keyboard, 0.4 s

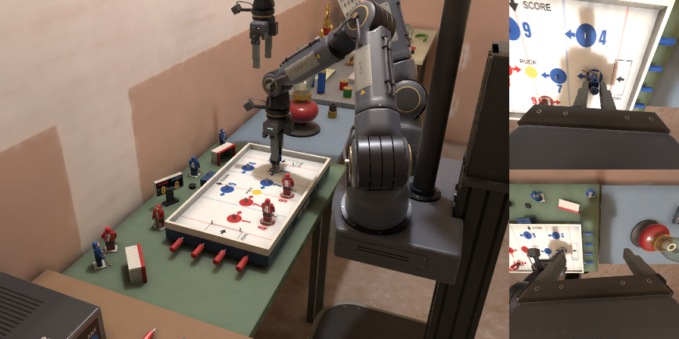R 25 423 1514, 0 100 0, 32 0 95, 110. L 67 654 1313, 0 100 0, 41 0 91, 20. Base. Camera 746, 0 47 88, 100 0 0

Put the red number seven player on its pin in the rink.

L> d1 r7 w1 z10
